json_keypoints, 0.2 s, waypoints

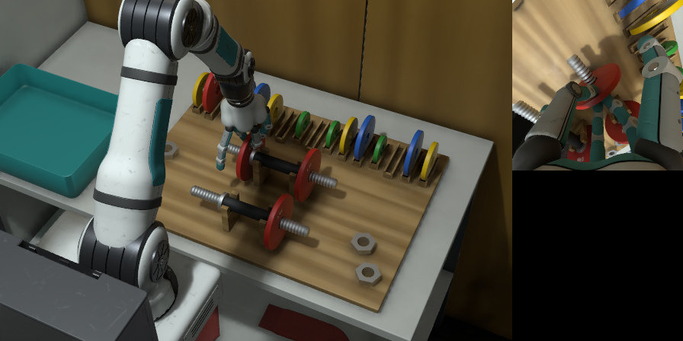R 607 71 137, 20 0 -98, -1 -100 0, 8, tips 0 -11 146, 89 -29 145, 7 10 145, -7 10 146, -89 -29 145. Base. Camera -482 -537 1354, 60 33 -73, 45 -89 -3
{"arm": {"points": [583.0, 71.2, 255.1, 607.1, 84.8, 137.5, 606.9, 57.0, 137.5], "thumb": [0.0, -11.5, 146.2], "index": [88.8, -28.7, 144.8], "middle": [6.6, 10.3, 145.4], "ring": [-6.6, 10.0, 146.1], "little": [-89.5, -28.8, 145.0]}, "base": [0.0, 0.0, 0.000]}

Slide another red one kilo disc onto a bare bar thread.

{"arm": {"points": [581.9, 71.0, 257.9, 606.1, 85.9, 140.3, 605.9, 55.0, 140.4], "thumb": [0.0, 15.7, 126.0], "index": [88.9, -28.6, 144.7], "middle": [-3.4, -10.6, 129.5], "ring": [4.6, -12.8, 128.1], "little": [-89.1, -28.7, 145.1]}, "base": [0.1, -0.2, 0.000]}
